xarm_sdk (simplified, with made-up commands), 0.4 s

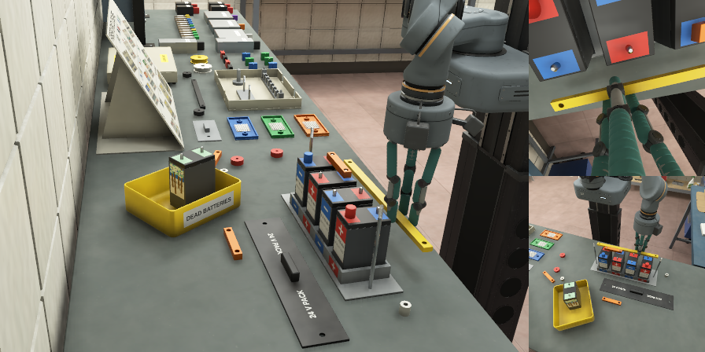R 356 383 71, 0 0 -100, 55 -84 0, 25. Camera 779 1178 561, -20 -87 -45, -98 21 4
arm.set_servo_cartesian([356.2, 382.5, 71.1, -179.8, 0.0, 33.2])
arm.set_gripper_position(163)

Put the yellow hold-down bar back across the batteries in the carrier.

arm.set_servo_cartesian([391.7, 389.7, 148.7, -180.1, 0.2, 33.2])
arm.set_gripper_position(92)
